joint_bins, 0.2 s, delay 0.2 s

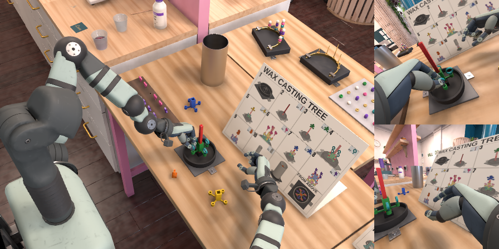R joints 77 30 85 70 2 -24 -50, 619 21 76, -15 84 -52, 87 37 34, 17, tips 13 19 105, 13 59 105, 5 37 62, -8 34 56. L joints 135 41 29 128 20 32 -6, 511 160 72, 21 -39 -90, -97 -18 -14, 0, tips 12 -35 104, 14 -43 105, 6 -37 54, -8 -36 48. Torso joints 683. Base. Camera 65 -477 1093, 36 54 -76, 84 -54 1

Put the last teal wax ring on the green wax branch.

128 128 128 128 128 128 128 53 128 128 128 128 128 128 128 128 128 128 128 128 128 128 128 128 128 128 128 0 128 128 128 128 128 128 128 128 128 128 128 128 128 128 128 128
